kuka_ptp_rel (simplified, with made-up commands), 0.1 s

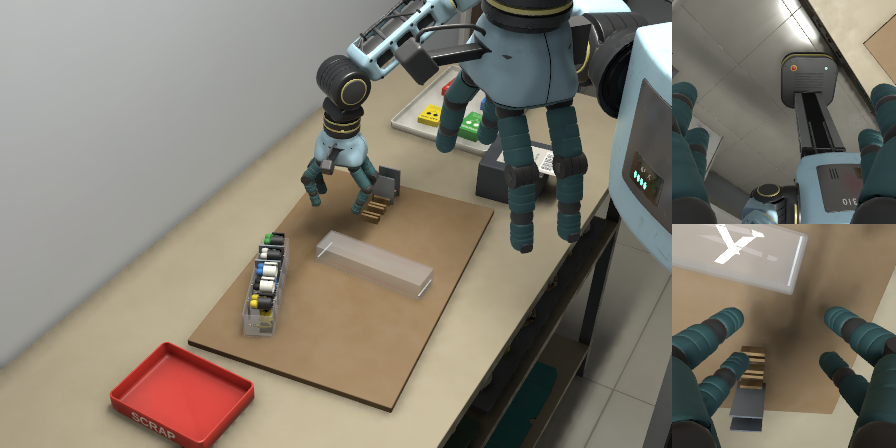R joints 8 98 -39 102 91 -56 44, 356 -503 106, 3 -1 -100, 82 -57 3, 53, tips 19 -34 131, 19 35 131, -19 35 131, -19 -35 131. L joints 156 10 -147 47 -23 115 -72, 462 197 634, 0 0 -100, 0 -100 0, 112, tips 19 66 131, 19 -66 131, -19 -66 131, -19 66 131. Torso joints 777. Base. Camera 766 705 1040, -25 -75 -61, -95 32 0

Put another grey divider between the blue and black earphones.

R: PTP_REL {A1 0.77, A2 2.54, A3 -4.57, A4 -0.02, A5 3.84, A6 3.25, A7 -3.14}
R: GRIP(52.6)
